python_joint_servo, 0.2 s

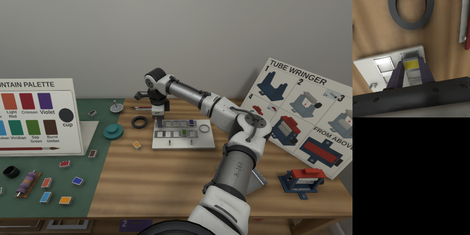R joints 38 84 -89 90 84 -92 141, 794 72 34, 0 -1 -100, 100 2 0, 31. Torso joints 657. Base. Head 0 45. Camera 251 0 602, 71 0 -71, 0 -100 0
arm.servo_j([0.656, 1.467, -1.545, 1.572, 1.460, -1.598, 2.468])
arm.gripper.move(0.031)
torso.move(0.657)
base.move(0.000, 0.000, 0.000)
head.move(0.000, 0.784)

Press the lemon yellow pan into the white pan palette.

arm.servo_j([0.657, 1.466, -1.551, 1.575, 1.459, -1.595, 2.469])
arm.gripper.move(0.041)
